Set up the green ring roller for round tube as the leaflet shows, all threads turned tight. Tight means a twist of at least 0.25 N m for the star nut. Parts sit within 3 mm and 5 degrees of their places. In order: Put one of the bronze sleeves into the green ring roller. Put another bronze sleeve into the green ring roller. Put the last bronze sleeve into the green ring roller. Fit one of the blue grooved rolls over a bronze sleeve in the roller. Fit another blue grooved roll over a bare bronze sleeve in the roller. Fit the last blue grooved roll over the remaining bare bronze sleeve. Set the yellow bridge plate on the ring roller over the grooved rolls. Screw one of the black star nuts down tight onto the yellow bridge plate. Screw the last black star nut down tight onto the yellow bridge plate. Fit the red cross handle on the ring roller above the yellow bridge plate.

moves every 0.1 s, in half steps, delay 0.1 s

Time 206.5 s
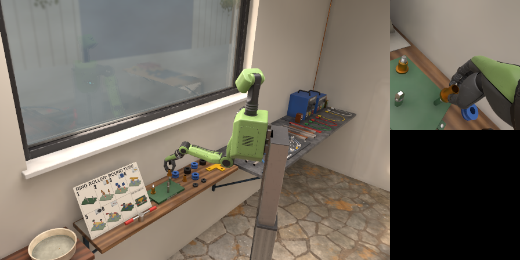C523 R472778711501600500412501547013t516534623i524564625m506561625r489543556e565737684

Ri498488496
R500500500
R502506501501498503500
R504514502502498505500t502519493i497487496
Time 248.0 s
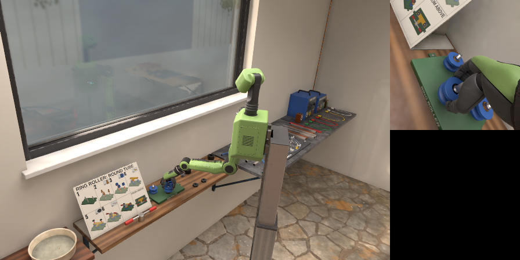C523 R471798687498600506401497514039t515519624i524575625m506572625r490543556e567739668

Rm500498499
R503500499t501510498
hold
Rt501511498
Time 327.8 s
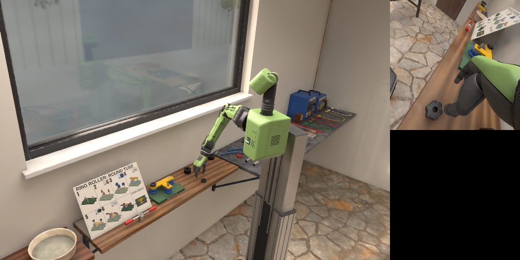C523 R526792726503600501431503427035t515512624i515581625m506544574r490541566e569678744

R534518519498504505500
R514512506
hold
hold
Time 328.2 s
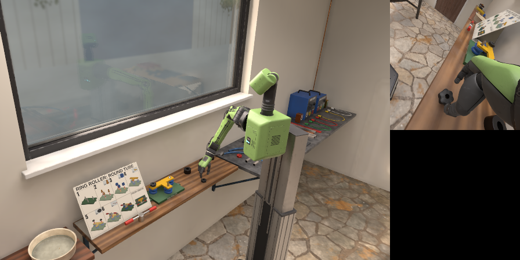C523 R533795729500600500430500428035t515512624i515581625m506544574r490541566e577682743

R499506498500506500500
R499512498500514500500
R500522500500524500500
R498530501500530500500
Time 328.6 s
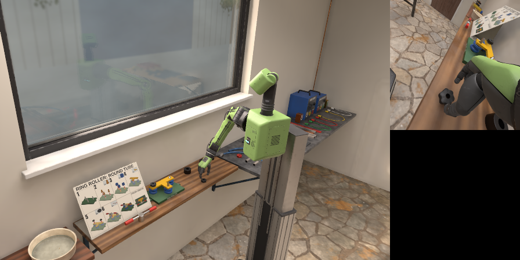C523 R533797729500600500426500433035t515512624i515581625m506544574r490541566e578683743

R497536499500534500500
R497536499500532500500
R499530498500524500500
R499522498500516500500
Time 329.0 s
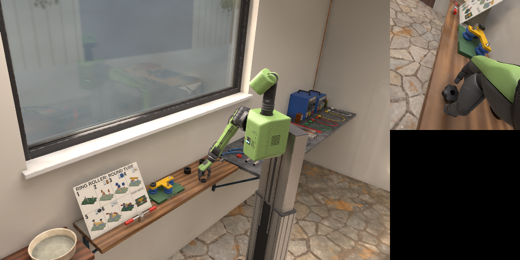C523 R532804729500600500413500452035t515512624i515581625m506544574r490541566e585691739

R500512500500508500500
R500504500
hold
R499500498500500500500t500505500i500496500
R500500500t500513500i500488500
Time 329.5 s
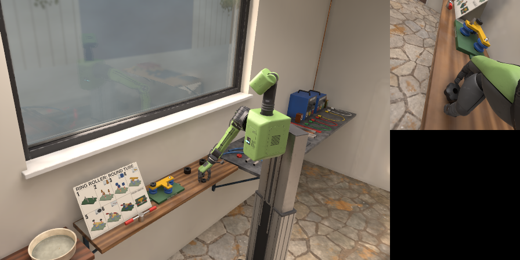C523 R532806729500600500410500456035t515512624i515581625m506544574r490541566e587694738

Rt500509500i501492500m500500499
Rt500501500i500498500m500500501
Rt500499500i500497500m500500501
Rt501513498i502484497m500500499r500500499
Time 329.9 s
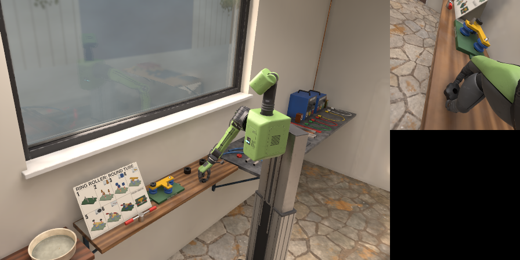C523 R532806729500600500410500456024t515520624i515574626m506543574r490541566e587694738

Rt502526493i503473492m500500497r500500497
Rt502532490i504469489
Rm500500497r500500497
Rt502532490i505469489m500500497r500500497
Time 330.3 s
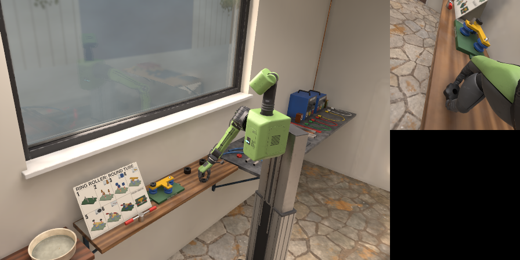C523 R532806729500600500410500456019t516522624i514570625m506544572r490541563e587694738

Rt502529491i505471490m500500497
Rt502526492i505474491m500500497r500500497
Rt502522494i504478493m500500497r500501497
R500498500t501517496i503483496m500500497
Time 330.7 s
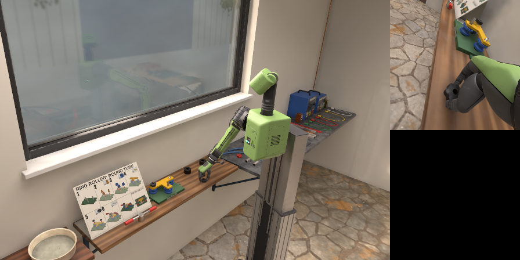C523 R532806729500600500410500456019t515522624i515569625m506544569r490541560e587694738

R500490500500494500500t500516497i501484496m500500497r500501497
R499480498499486498500t500515497i501485496m500500497r500501498
R493466495499478498500t501514497i502485496
R486456489499470498500i502486497m500501498r500501499
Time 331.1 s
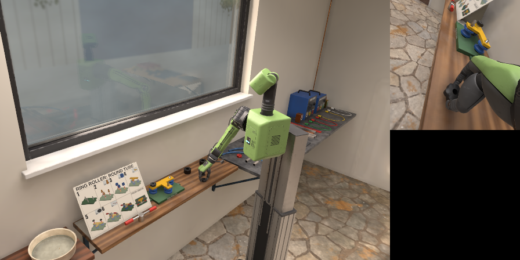C523 R532804729500600500412500452020t515521624i515570625m506544565r490542557e585692739

R475450481497466499500t501514497
R468450473497464499500t501516496i502484496
R461452468497464499500t501517496
R457452464498464501500
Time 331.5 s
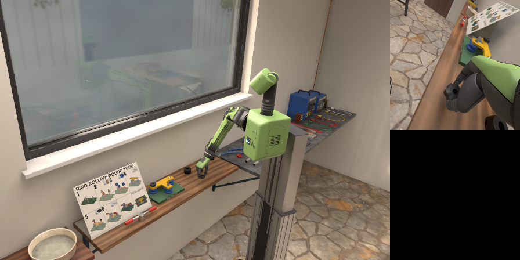C523 R527794725502600498427500431021t515522624i515570626m506545563r490543556e572680743

R453454461496464502500t501517496i503482495
R450454458496464502500
R450456458498466501500
R449456457499466503500t501519495i502481494
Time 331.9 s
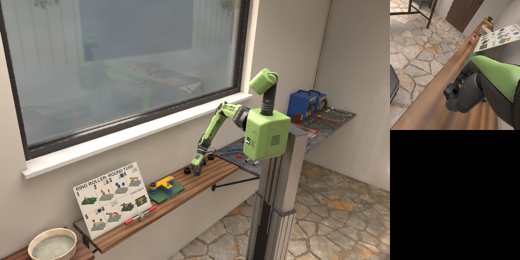C523 R518786718501600497445498417020t515522624i516570625m506545563r490543556e561673743

R450456458501466502500t501521495i502479494
R452460459501466502500
R465470466501474502500t502522494
R476480479501484502500
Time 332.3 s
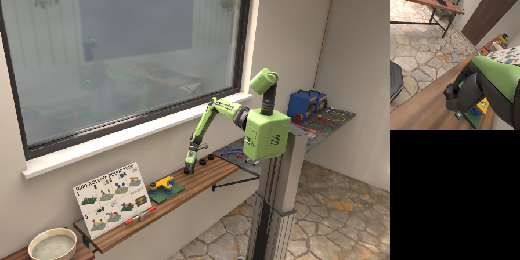C523 R508777709501600498466498406020t515522624i515570625m506545563r490543556e545665740

R488488490t502521495
hold
Rt501519495i503480494
Ri503481495
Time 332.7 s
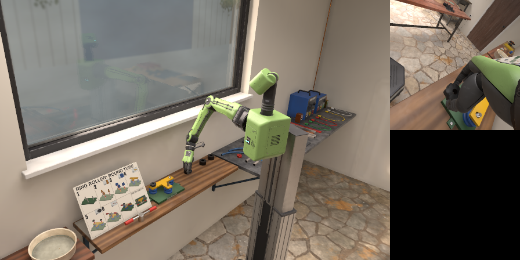C523 R505774707500600498473498404020t515522624i515570625m506545563r490543556e540663738

Rt501518496i502482495
hold
Rt501519496i502481495 B500500504
B500500515
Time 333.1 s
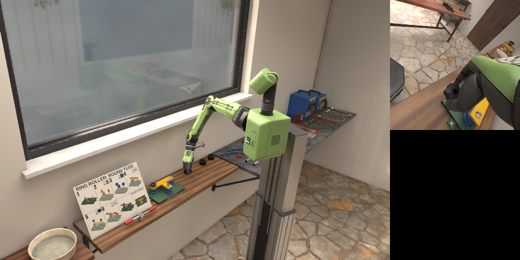C523 R505774707500600498473498404020t515522624i515570625m506545563r490543556e540663738

B500500532
R498500496500498500500 B500500549
Rt501517496i502483496 B500500562
R498498494 B500500570
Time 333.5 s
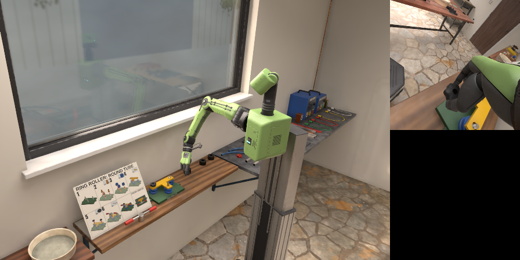C523 R500774698500600498481498402020t515522624i515570625m506545563r490543556e533663732

Rt501516496i502484496 B500500574
B500500572
Rt500514497i502485496 B500500567
B500500556
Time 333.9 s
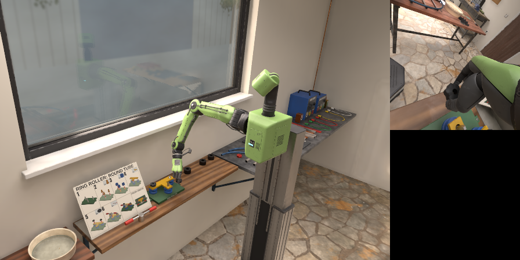C523 R488774673501600498502498400020t515522624i515570626m506545563r490543556e513663713

Rt500515497 B500500543
R502500502t501516496i503484496 B500500526
R502500504t501517496i503483496
R502500506t501518496
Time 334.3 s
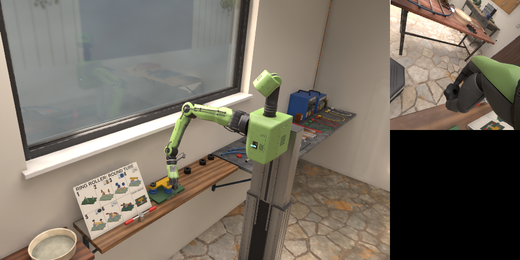C523 R483774656501600498515498401021t515522624i515570625m506545563r490543556e503663699

Rt501519496i502482495
hold
hold
Rt501518496
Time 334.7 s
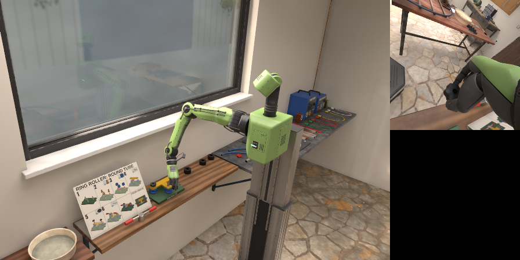C523 R484774657501600498515498401020t515522624i516570626m506545563r490543556e504663700

Rt501517496i501483495
hold
Rt502516496i502484496
hold
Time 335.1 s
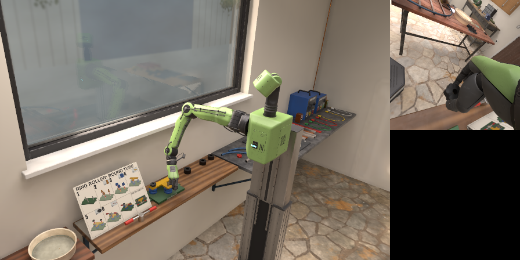C523 R484774657501600498515498401020t515522624i515570625m506545563r490543556e504663700

hold
R498500508500502500500t501518496i502482495
R493502522500506498500t501520495i502480494
R487506549500512496500t501521495i502479494
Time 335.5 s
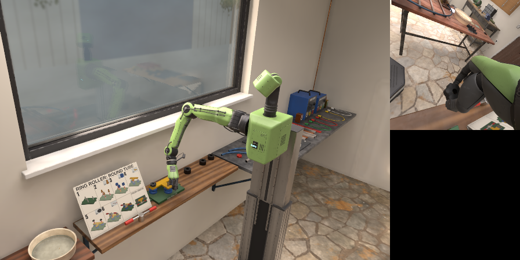C523 R483775658502600498514498401020t515522624i516570625m506545563r490543556e504664700

R480506575500520494500
R476506600502526492500i502480494
R472502612504530494500t501520495
R472502614504532496500
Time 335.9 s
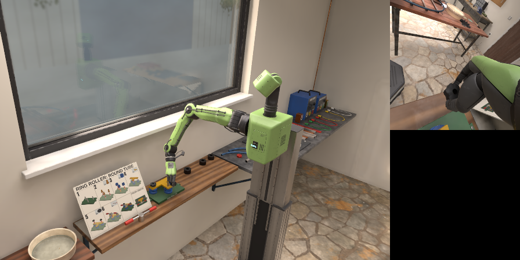C523 R479776674506600498499498400020t515522624i514570625m506545563r490543556e510667706

R474504612506534500500t501519495i503482495
R480508603506538502500
R483512593506538504500
R489520581504540508500
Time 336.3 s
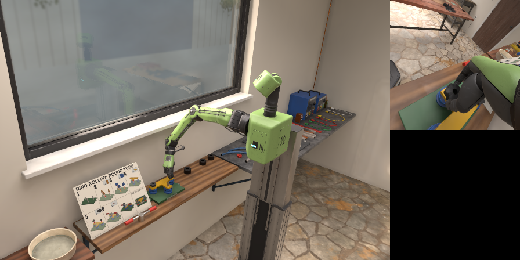C523 R474777697506600499474501403020t515522624i515570625m506545563r490543556e518673711

R490524571505538510500
R495524550502534508500
R498520530500526506500
R499514514500516504500
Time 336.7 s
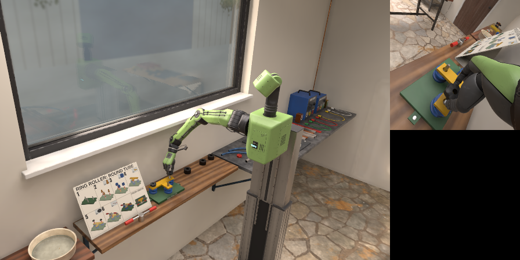C523 R472781709502600500453501412020t515522624i515570625m506545563r490543556e523678714

hold
hold
hold
R498504498500504498500
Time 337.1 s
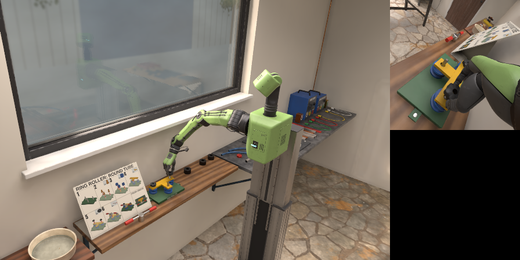C523 R472783711500600500447500415020t515522624i515570625m506545563r490543556e526681715

R498508498500510498500
R498510498500514498500
R498508498500514498500
R500508500500512500500
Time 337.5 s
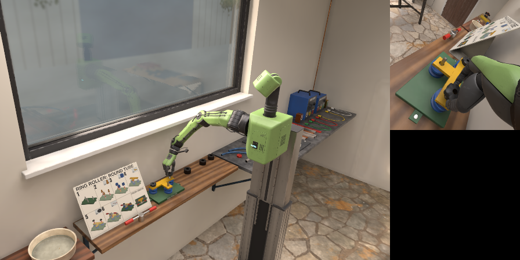C523 R472784711502600500441501419020t515522624i515570625m506545563r490543556e526682715

R500508500500510500500
R500508500500510500500
R500508498500508500500
hold
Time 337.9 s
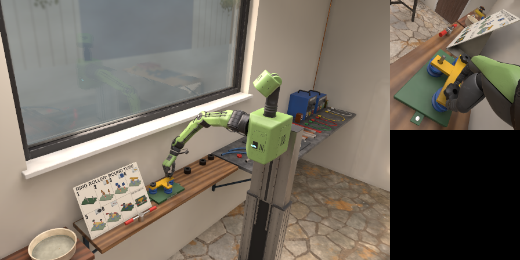C523 R472786711502600499435501424020t515522624i515570625m506545563r490543556e527683715

Rt500519495
Rt500521495i503481495
Ri503480494
R502500502t500516496i502485496
R503498510502496504500t500506499i501495499
R505498520502492506500t500499500i500501500
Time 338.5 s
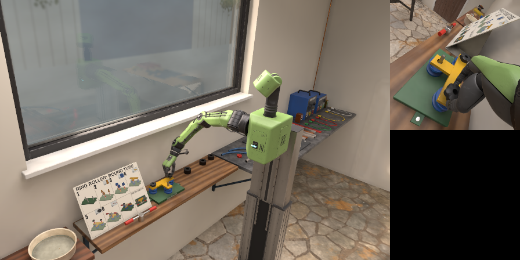C523 R472786711502600500434501425020t515522624i515570625m506545563r490543556e527683715

R504498534502496504500t500497500i500501500
R505500546502504502500t500494500i500500499
R513500551502506502500t500494500i500498499
R527500549t500495500i501497499m500499505r500498504
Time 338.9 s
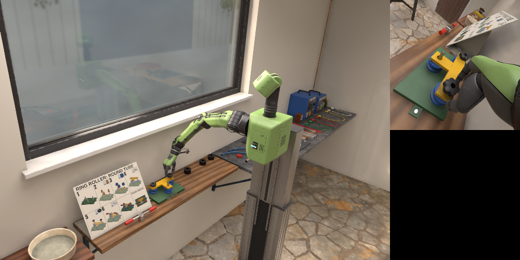C523 R472786717499600501436500424029t515519624i513582625m506545563r490543556e529686715

R540500530500494498500i502495500m500498507r500497506
R548500507498486496500i503493500m500499509r500497507
R543500476494482494500i503493500m500500506r500499506
R529500454496480494500i503499500m500501504r500500504
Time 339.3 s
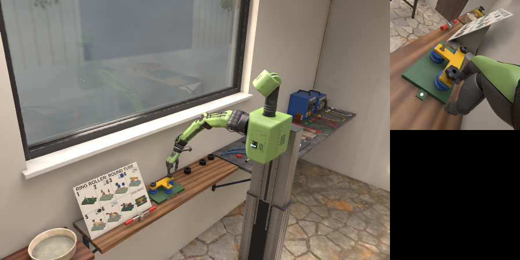C523 R477786723499600501437500422029t515515624i514576625m506543570r490540561e531686716

R505500446498486496500i502504501r500501503
R481500449500494498500i501507501m500500502
R462500468502506500500i500510501
R453500491504514504500i499512501
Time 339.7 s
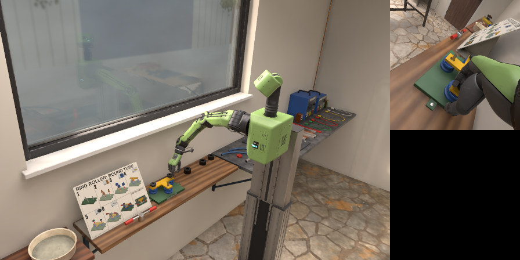C523 R480786713502600498444500417027t515515624i518570625m506543574r490540566e530683716

R457500522506518506500i498512501
R470502542504518506500
R495502550504514504500i498498500
R519502549502506502500i498493500
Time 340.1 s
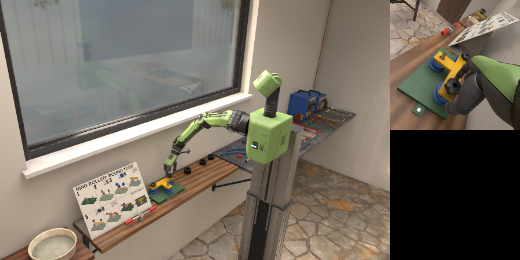C523 R473786715499600501437500423035t515515624i518588626m506543574r490541566e529685715

R538500532500496498500i498490500
R547500509496488496500i499486500
R543500480496482494500i503485500
R537500450494478494500i503488500
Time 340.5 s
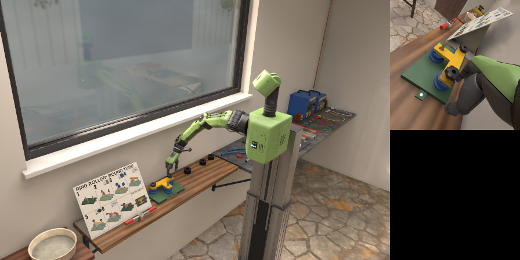C523 R476787724499600502436501423034t515515624i512584625m506543574r490541566e531686716

R511498439498484496500
R483500445500494498500i501504501
R462502468502504500500i499508501
R452502493504512504500i498513501
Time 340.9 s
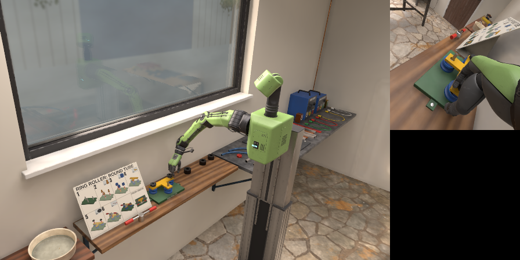C523 R481787714502600498443500418024t515515624i517566624m506543574r490541566e531684717

R455500525506518506500i497515501
R463502548506520506500i497510500
R491504555504514504500i497500500
R517502549i497495500
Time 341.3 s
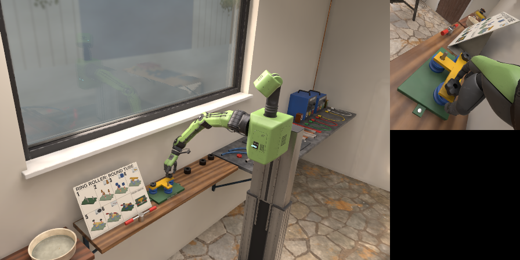C523 R473787715499600501436500423035t515515624i516587625m506543574r490541566e529685715

R540500530500496498500i498493500
R548498507496488496500i501490500
R543500476494482494500i502488500
R531500450494480494500i502494500
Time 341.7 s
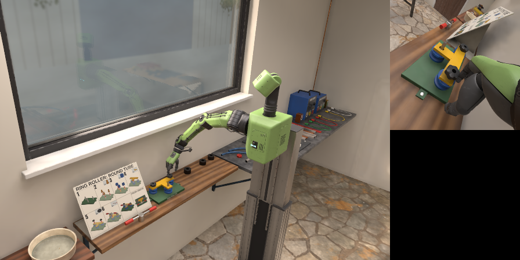C523 R479787723500600500437500422030t515515624i513577625m506543574r490541566e532686717

R507500442498484496500
R481500447500494498500i501506501
R462500466502504502500i499510501
R452500493504512504500i498513502
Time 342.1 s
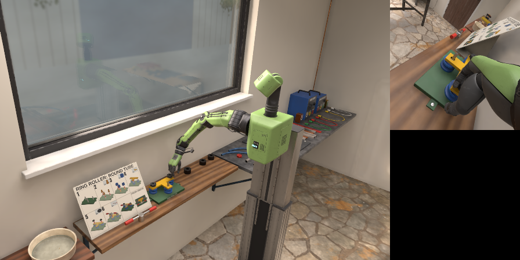C523 R480787713502600498443499418025t515515624i517568624m506543574r490541566e530684716

R455502523506518506500i497514501
R466502546506520506500i496506500
R495504552504514504500
R519502549i498495500
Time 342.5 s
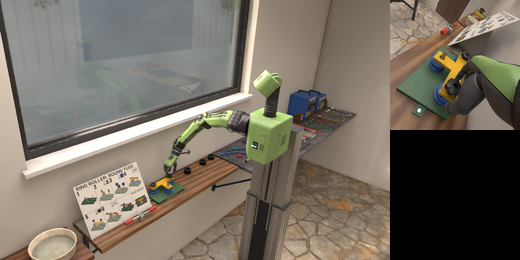C523 R472787717498600501434500424035t515515624i514586626m506543574r490541566e530686715

R538500528500496498500i500493500
R544498506498488496500i502489500
R543500476494480494500i503488500
R535500450494478494500i503493500
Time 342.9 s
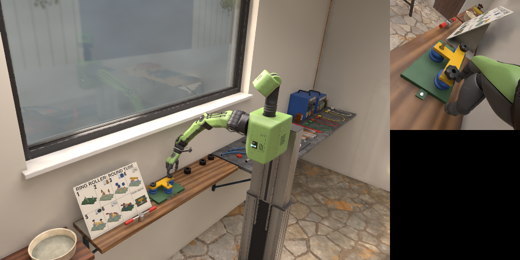C523 R477787724499600502435501424033t515515624i513582625m506543574r490541566e532686716

R509500441
R483500447i501506501
R462502466502504502500i499509501
R451500489504512504500i498513501
